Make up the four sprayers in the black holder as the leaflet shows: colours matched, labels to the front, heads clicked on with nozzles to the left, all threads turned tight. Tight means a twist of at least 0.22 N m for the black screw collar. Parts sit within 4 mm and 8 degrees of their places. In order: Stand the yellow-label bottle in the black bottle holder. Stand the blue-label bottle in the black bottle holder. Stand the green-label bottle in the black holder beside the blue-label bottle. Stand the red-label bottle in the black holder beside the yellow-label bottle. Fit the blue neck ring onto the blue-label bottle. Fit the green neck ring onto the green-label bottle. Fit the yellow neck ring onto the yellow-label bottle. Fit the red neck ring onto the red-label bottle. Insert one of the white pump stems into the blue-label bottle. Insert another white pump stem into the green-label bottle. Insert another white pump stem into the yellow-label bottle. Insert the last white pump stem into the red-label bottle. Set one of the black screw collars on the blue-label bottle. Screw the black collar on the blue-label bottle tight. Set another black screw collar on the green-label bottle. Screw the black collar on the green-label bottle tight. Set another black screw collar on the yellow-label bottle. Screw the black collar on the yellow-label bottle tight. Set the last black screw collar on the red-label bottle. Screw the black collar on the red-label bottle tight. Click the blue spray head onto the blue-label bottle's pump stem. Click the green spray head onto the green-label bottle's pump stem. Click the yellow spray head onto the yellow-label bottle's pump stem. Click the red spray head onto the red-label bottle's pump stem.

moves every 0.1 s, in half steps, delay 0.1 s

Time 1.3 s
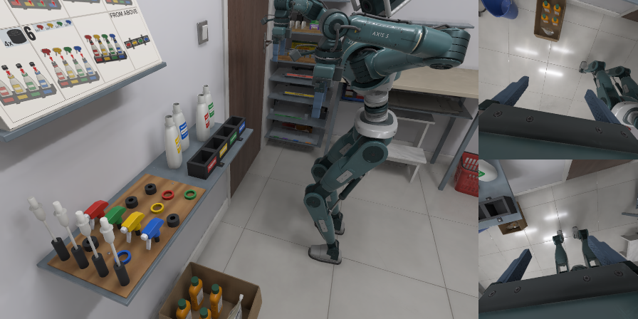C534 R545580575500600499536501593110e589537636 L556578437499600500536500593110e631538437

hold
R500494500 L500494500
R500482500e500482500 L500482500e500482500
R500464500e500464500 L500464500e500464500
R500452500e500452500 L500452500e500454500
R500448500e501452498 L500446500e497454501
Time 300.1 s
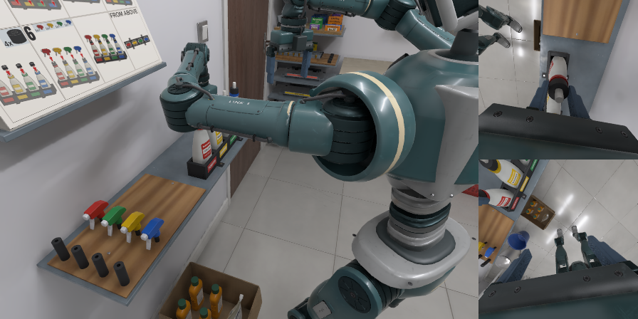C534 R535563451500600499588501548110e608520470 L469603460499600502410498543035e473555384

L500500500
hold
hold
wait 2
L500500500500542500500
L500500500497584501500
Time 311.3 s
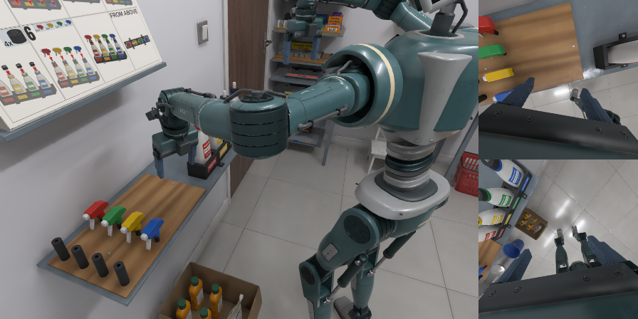C534 R553563499500600499587501549110e625520518 L455615410486598514572500570090e509545345

L473526403505462504500
L472526400505464504500e534500474
L473526403503466504500e527506480
L477528414500472504500
L484528441500480504500
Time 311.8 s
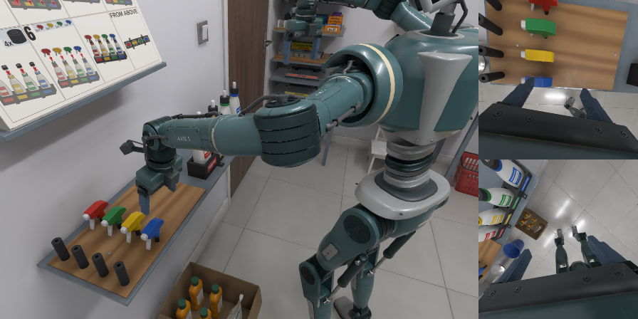C534 R553563499500600499587501549110e625519518 L448622384479597512545499589090e518544338

L491528467499488502500
L495518487500494500500
hold
hold
hold
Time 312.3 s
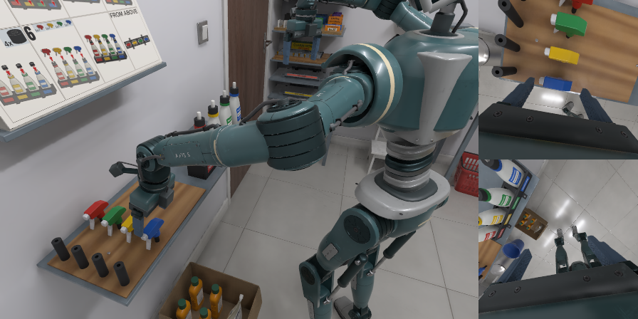C534 R553563499500600499587501549110e625519518 L445627376476597510535500593090e519545337

hold
L496522498
L494544499500498500500
L494552499
L497544501
L500526500
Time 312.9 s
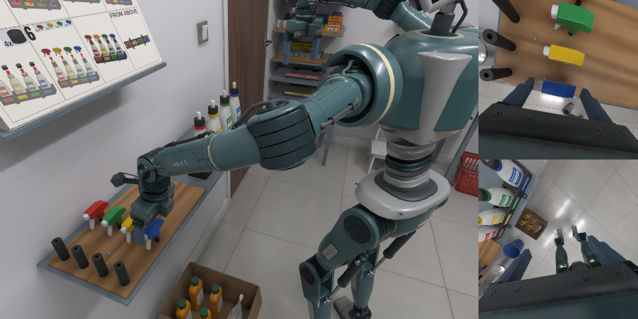C534 R552563499500600499587501549110e625519518 L444635375476597509535500594090e516546339

hold
hold
L500500500500500500472
hold
hold
hold
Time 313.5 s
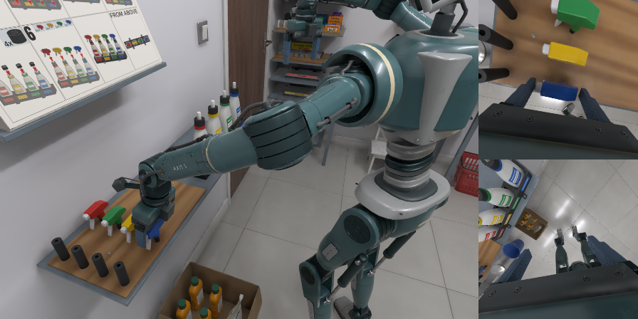C534 R553563499500600499587501549110e625519518 L444638375476597509535500594080e515547340

hold
hold
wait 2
L500476500
L501452503
L507442512e519490487
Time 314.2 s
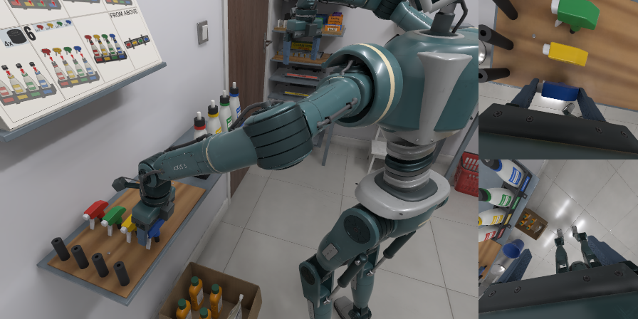C534 R552563499500600499587500549110e625519518 L444636375476597509535500594073e515546340

L514446527e516492490
L524446551e509488495
L534444574499500502500e502486501
L541446590e496494503
L542450593
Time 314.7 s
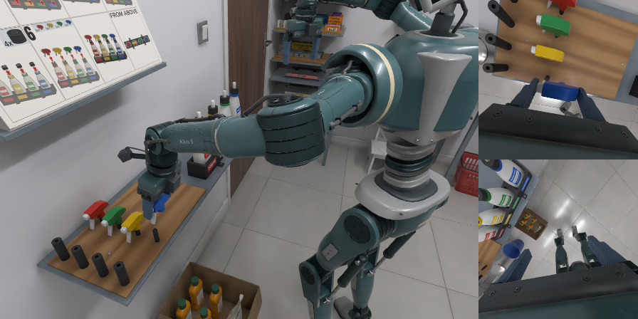C534 R552563499500600499587500549110e625520518 L449621386475597509535500594073e519543338

L542452598
L543456596
L542456598
L540456597500500500500
L541456599
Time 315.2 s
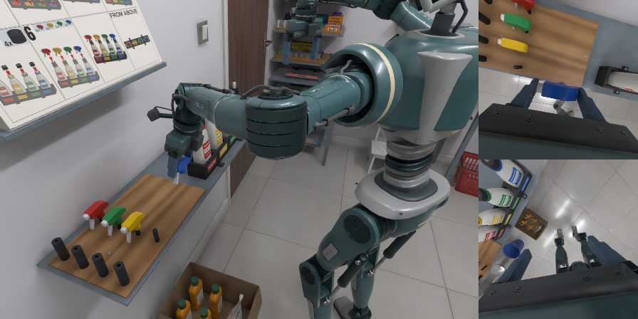C534 R553563499500600499587500549110e625519518 L461609410476597509535500594073e513543342

L539458600
L539460600
L538460602
L537462604499500502500
L535462603
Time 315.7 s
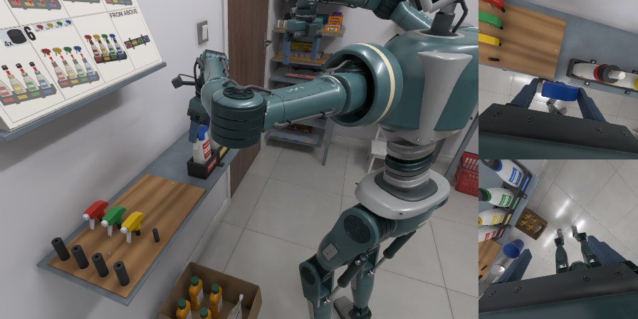C534 R553563499500600499587500549110e625519518 L472598437476597509535500594073e498547358

L534466605
L532466606
L531468608e466508619
L529470607
L528472609
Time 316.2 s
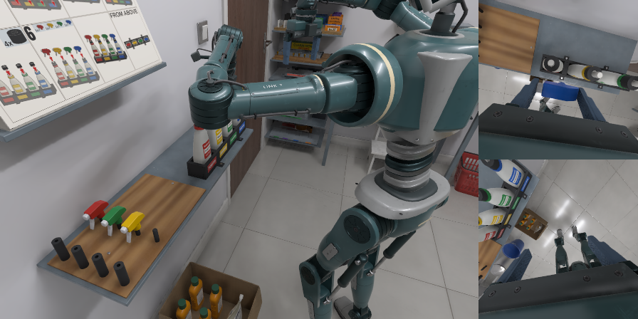C534 R552563499500600499587500549110e625520518 L481589464476597508535501594073e486553387

L528474609
L527476610501502503500
Re500498500 L525478611e516478610
L523480610e524466607
L520482611e532470604
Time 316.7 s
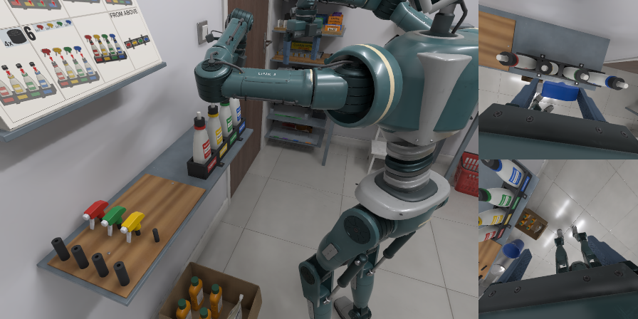C534 R552563499500600499587500549110e625519518 L489582496476597508535501594073e488549424

L519486613e541480604
L517490612e550484604
L515496603502500501500e554486592
L513506588
L507514559
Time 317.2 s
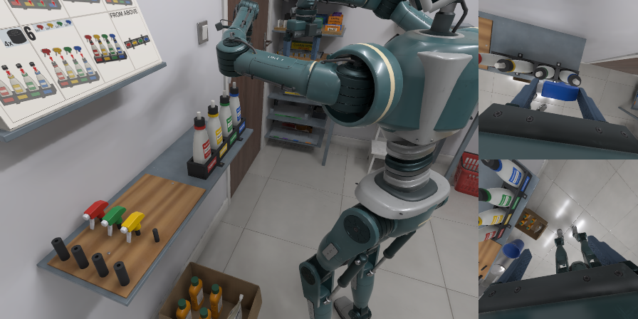C534 R553563499500600499587501549110e625519518 L495579522476597508535501594073e498545445

L501520531
L497516512
L498508504
hold
hold
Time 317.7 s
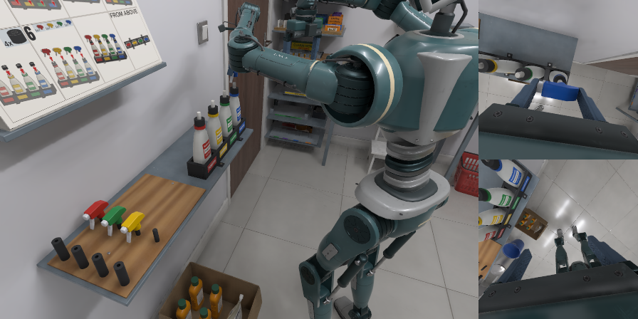C534 R552563499500600499587500549110e625519518 L496583530476597508535501594073e504545452

hold
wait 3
L497518501
L494536499
L496542500501502498500
L497532501
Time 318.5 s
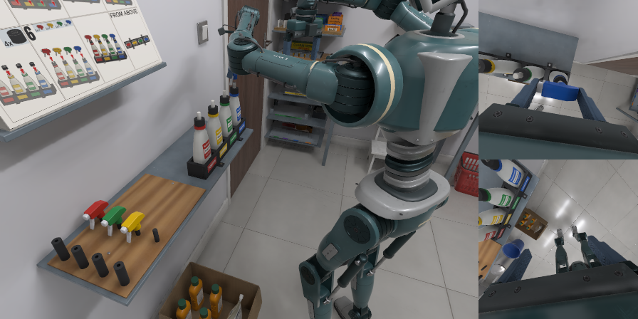C534 R553563499500600499587501549110e625519518 L495587530476597508535501594073e503547452

L500516500
hold
hold
hold
L500502500
L499508502
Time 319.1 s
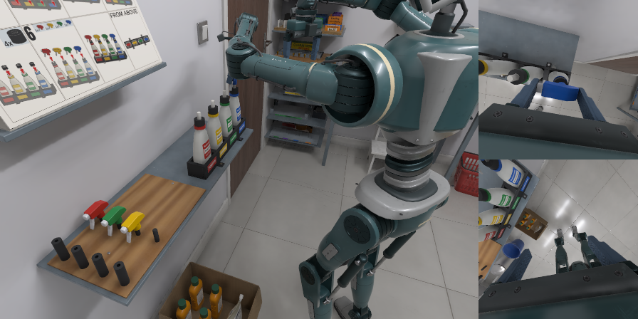C534 R553563499500600499587501549110e625519518 L495591530477597509536500593073e503550451

L499512502499498502500
L500512500
L500510500
L500510500
L500514500
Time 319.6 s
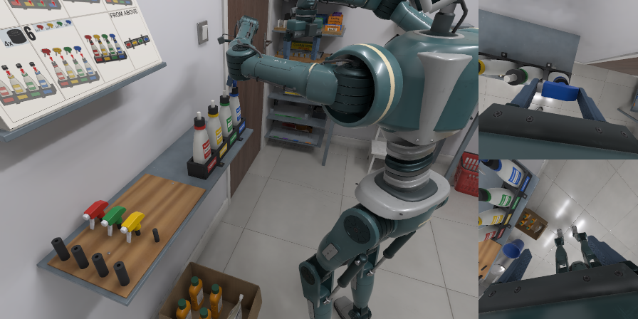C534 R553563499500600499587501549110e625519518 L495593530476597509535501594073e503551452

L498518499
L498522499500500500500
L498526499
L497530501
L496534500
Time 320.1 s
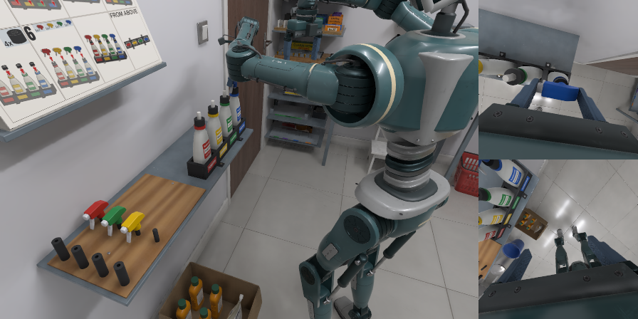C534 R553563499500600500587501549110e625519518 L495594530476596510535499594073e502552451

L497502501498500499500
hold
hold
L501502498
hold
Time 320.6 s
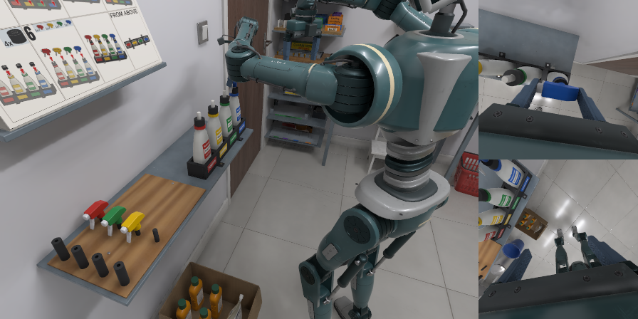C534 R553563499500600499587501549110e625519518 L495594531476596510535499594073e502552451

hold
hold
L499498497497500501500
L499494497
hold
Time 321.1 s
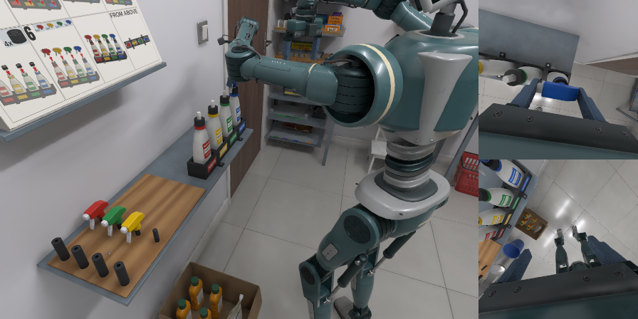C534 R553563499500600499587501549110e625519518 L495594530476596510536499593073e502552451

hold
L501496498
hold
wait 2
L500504500
L500506500
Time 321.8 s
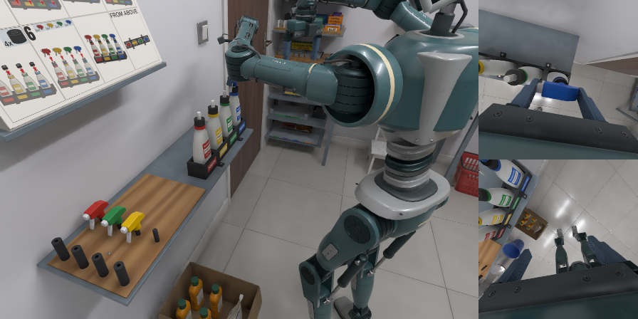C534 R553563499500600499587501549110e625519518 L495593530476596510535499593073e502551451

L500506500
L500502500
hold
hold
L500500500498500499512
hold
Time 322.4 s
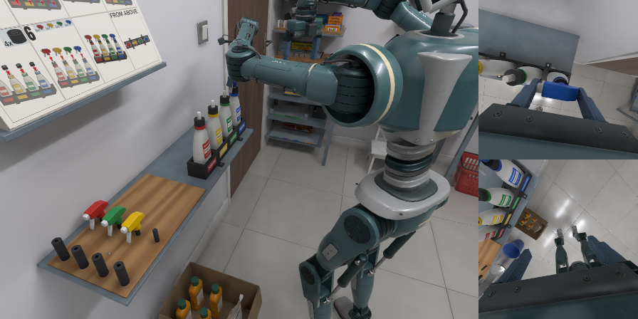C534 R553563499500600499587501549110e625519518 L495594531476596510535500593073e503552451

hold
hold
hold
hold
L500478500
L501456498500500500505
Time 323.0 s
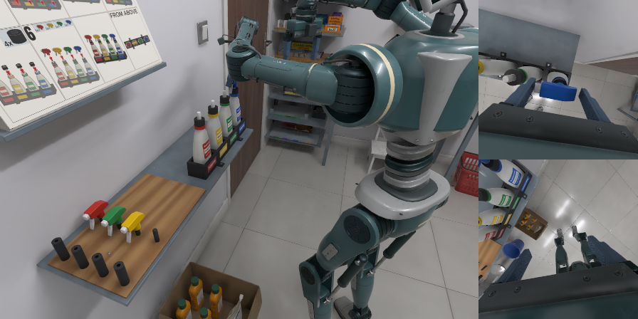C534 R553563499500600499587501549110e625519518 L495594530476597509535500593085e503552452

L500450496
L494458488
L481468466
L466476442
L454488420e450500423
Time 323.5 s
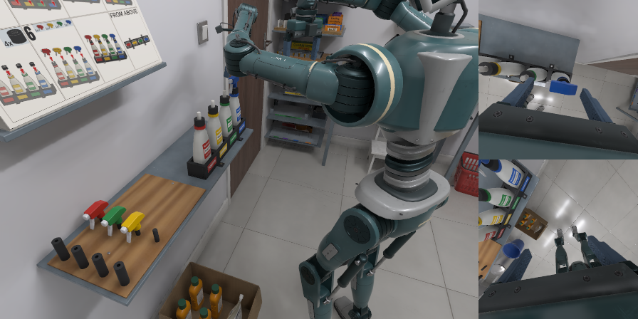C534 R553563499500600499587501549110e625519518 L492583526476597509536500593090e501547450

L449496407e449502412
L449502403e453510402
L448508400e461512406
L450514401e468514400
L450516401e476508398
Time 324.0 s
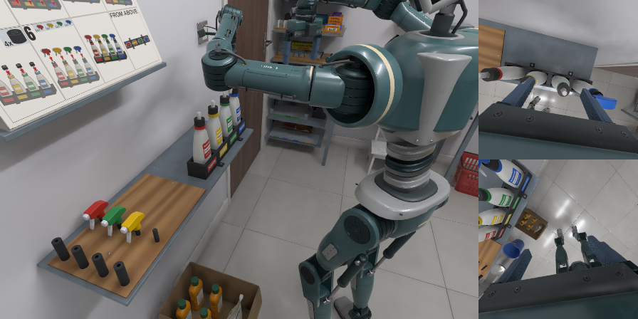C534 R553563499500600499587501549110e625519518 L479582501475596509536500593090e489549427

L452522402
L453524402
L455526403499500497500
L456528402
L456532402
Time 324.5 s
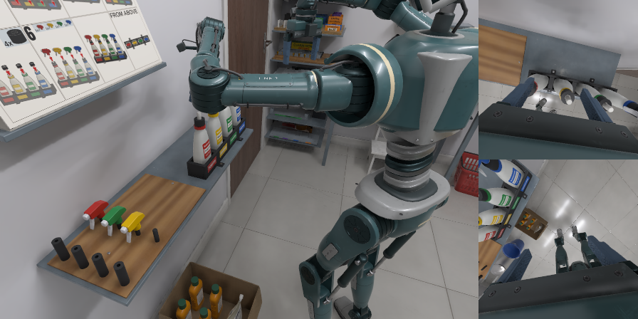C534 R553563499500600499587501549110e625519518 L466588476476597509536500593090e485552400

L458534402
L459536401
L462536402
L462540402
L464542403
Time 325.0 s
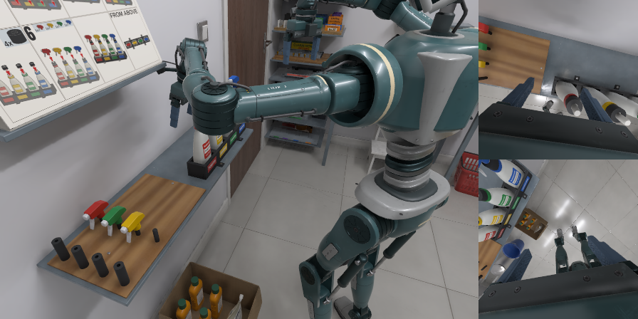C534 R553563499500600499587501549110e625519518 L455597450475596509536500593090e489552376

L464544403
L464544403
L463544405501500498500
L463544405
L461544406e526494464
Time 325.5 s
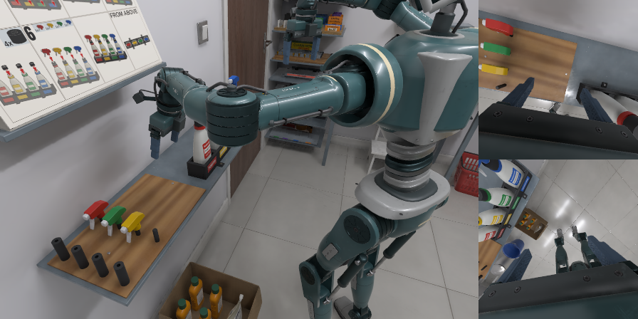C534 R553563499500600499587501549110e625519518 L445608425476597510536500593090e498548358

L458544407
L454544410
L447542411498500499500
L438536417
L431532423
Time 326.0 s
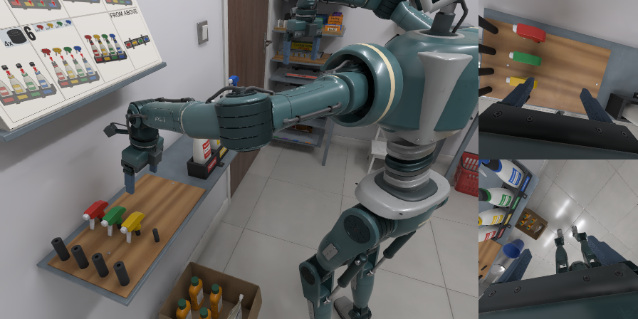C534 R553563499500600499587501549110e625519518 L432619401476597509536500593090e503546352

L430526433500500500500
L433524446
L450522465
L471520482
L488514492
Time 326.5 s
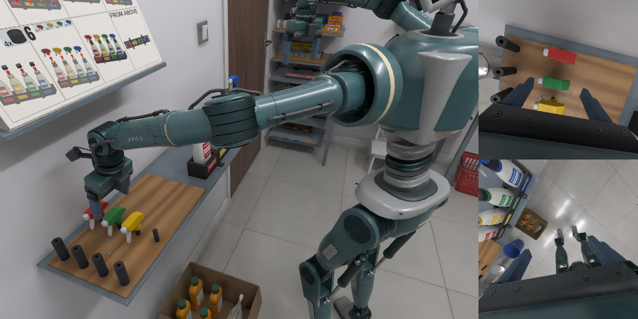C534 R552563499500600499587501549110e625519518 L416626387476597509536500593090e497550359

L496506498
hold
hold
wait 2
L502522501
L502544501500498500500
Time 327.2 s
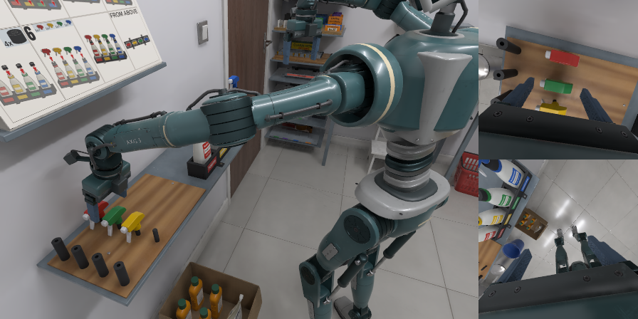C534 R553563499500600499587501549110e625519518 L415627387476597509535500594090e496550361

L502552501
L502544501
L502526501
L500508500
hold
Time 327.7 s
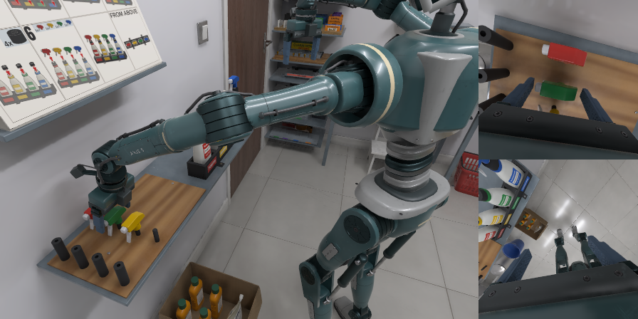C534 R552563499500600499587501549110e625519518 L415638387476597509535500594090e494552364

L500500500500500500472
hold
hold
hold
hold
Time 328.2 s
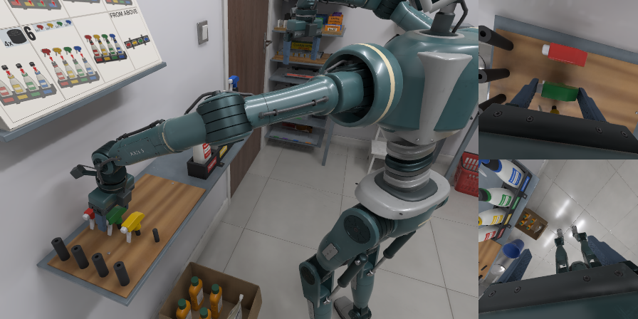C534 R553563499500600499587501549110e625519518 L415638387475597509534500594074e494552364

hold
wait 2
L500478500
L502458501
L506450505
L515456516
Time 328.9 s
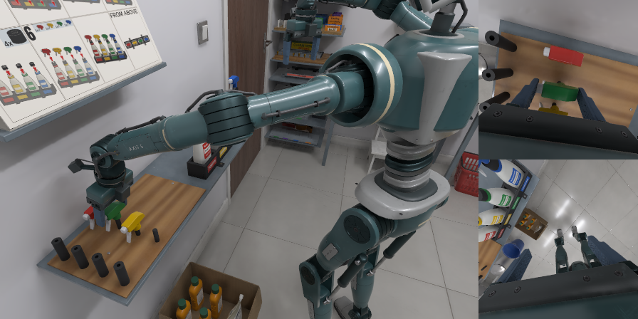C534 R553563499500600499587501549110e625519518 L415632387475597509535500594073e495551362

L534462536
L550464557e523490466
L561466571e523494471
L565466577
L565466582
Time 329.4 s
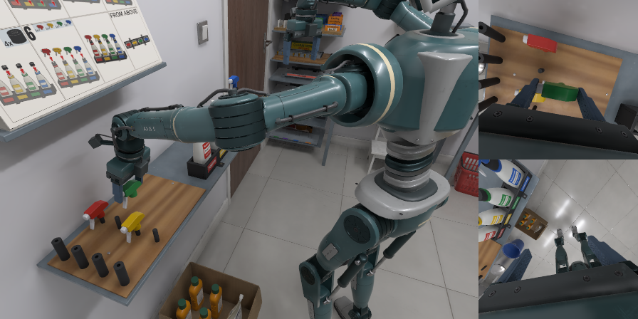C534 R553563499500600499587501549110e625519518 L427622400475596509535500594073e500548355

L561464582500500500500
L557460585
L554458588
L547456591
L543456591
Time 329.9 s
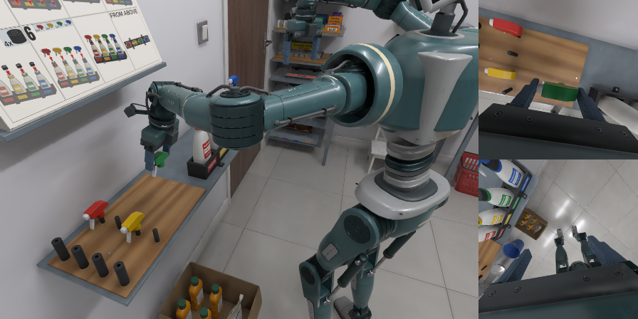C534 R553563499500600499587500549110e625519518 L444611424475597509535500594073e499548357

L538454591
L535454594
L532454595
L530456596499500502500
L527456597
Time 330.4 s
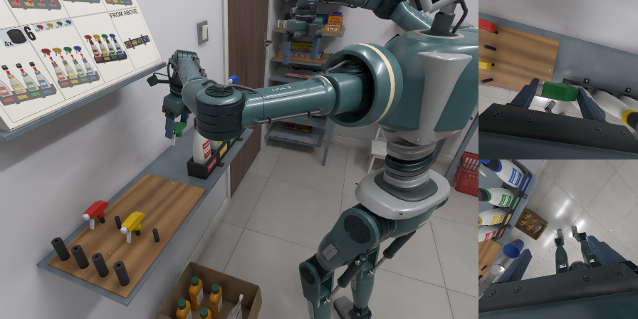C534 R553563499500600499587500549110e625519518 L453599449476597509535500594073e490552373

L528458600
L528460600e474498592
L531462599e482492593
L536462597e487490591
L540464597
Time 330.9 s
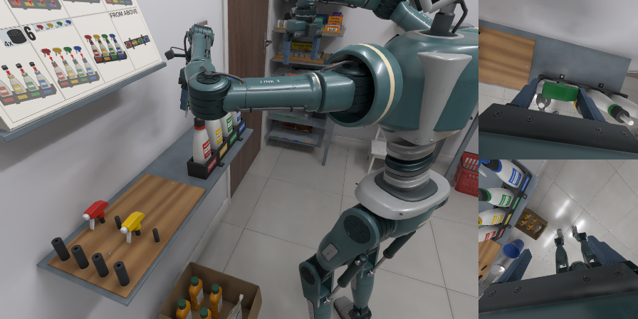C534 R553563499500600499587500549110e625519518 L461590472476597509535500594073e485552392

L546466595501502503500
L554470592
L561474586
L565478582
L564486570
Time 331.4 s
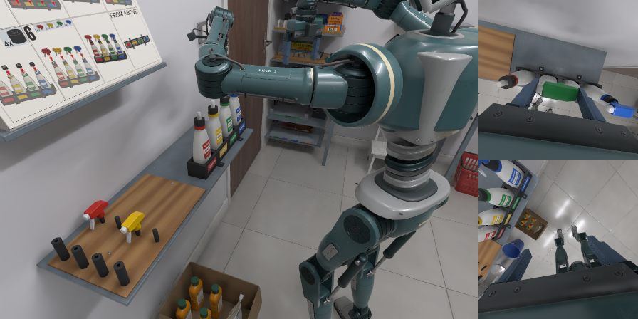C534 R553563499500600499587500549110e625519518 L475582496476597509536500593073e486550417

L557496556e517490557
L539508534
L519516516
L506514505
L501506503
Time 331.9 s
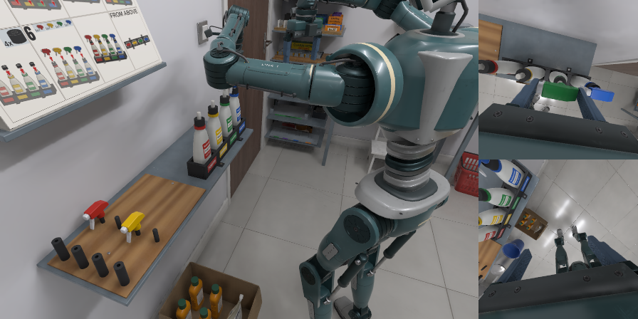C534 R553563499500600499587501549110e625519518 L486583506476597509536500593073e490548429

hold
hold
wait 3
L500518500
L498534499
L498538499
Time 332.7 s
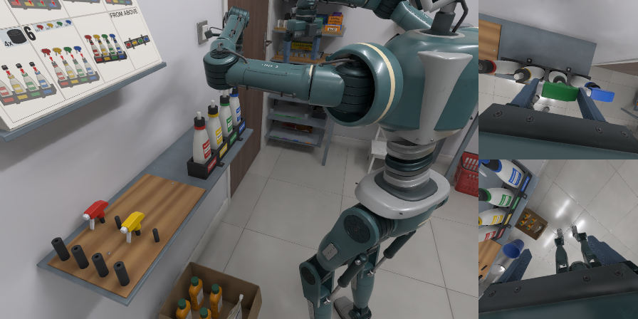C534 R553563499500600499587501549110e625519518 L486584506476597509536500593073e490549429

L498528499
L500516500
hold
hold
hold
L500504500
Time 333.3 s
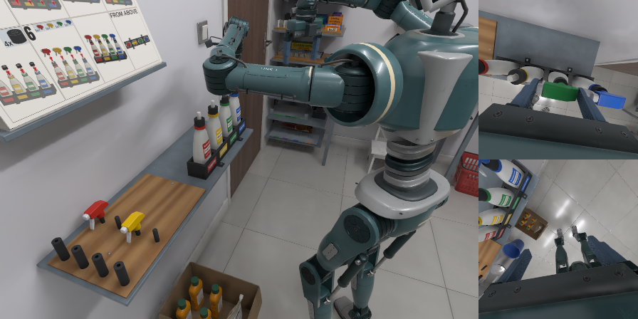C534 R553563499500600499587501549110e625519518 L486591506476597509536500593073e489552428

L500510500
L498512499
L498512499
L500512500
L500512500
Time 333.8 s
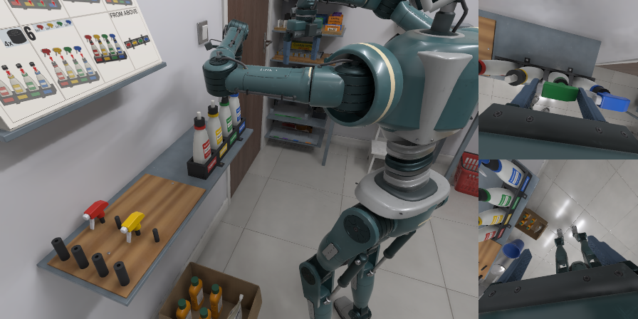C534 R553563499500600499587501549110e625519518 L485593506476597509536500593073e489553428

L498516499
L498520499
L498524499
L498530499
L497502501500500500500
